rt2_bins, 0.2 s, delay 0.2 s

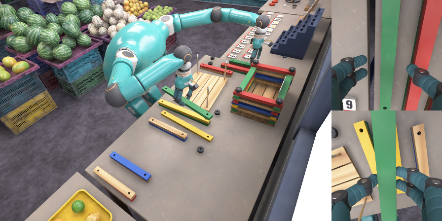R 440 -287 945, 0 -1 -100, -37 -93 1, 22, tips 0 -20 145, 12 20 146, -12 19 146. L 660 296 867, 0 1 -100, -14 -99 -1, 62, tips 0 40 145, 12 -39 147, -12 -39 147. Base. Camera 745 -940 1585, -39 61 -69, 89 45 -10

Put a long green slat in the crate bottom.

0 120 159 133 128 128 91 240 128 128 128 128 128 128 128 128 128 128 128 128 128 128 128 129 128 128 128 128 128 128 128 128 128 128 128 128
